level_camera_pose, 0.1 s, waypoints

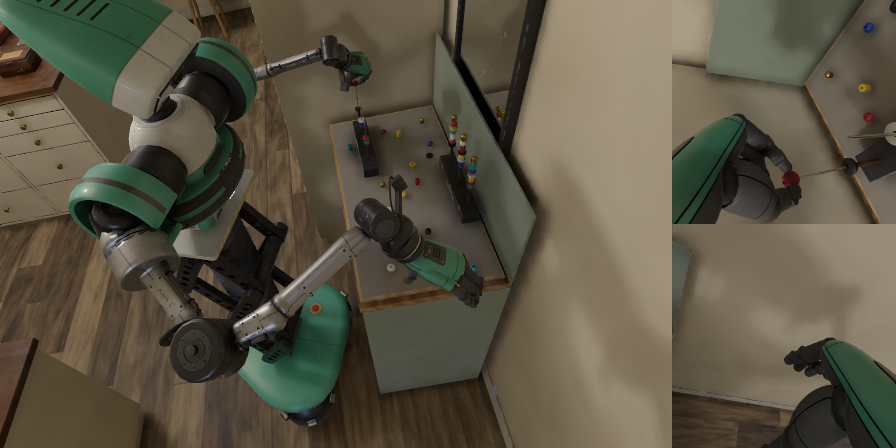R 92 707 391, 0 100 0, 97 0 -23, 96, tips 15 -12 123, 21 106 124, 4 106 125, -13 107 122, -28 104 102. L -55 824 1223, -24 85 47, -95 -10 -30, 5, tips 16 -33 125, 16 -62 126, 7 -44 67, -10 -41 60, -21 -40 54. Base. Camera 1865, -11 78 61, 99 14 0
R523677348500600500597500477096t500500500i500500500m500500500r500500500l500500500 L486706556476585547405490470005t500500500i500500500m500500500r500500500l500500500 B500500500

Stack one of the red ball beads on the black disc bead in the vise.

L486707556476585547405490470000t501494499i501505499l501500500
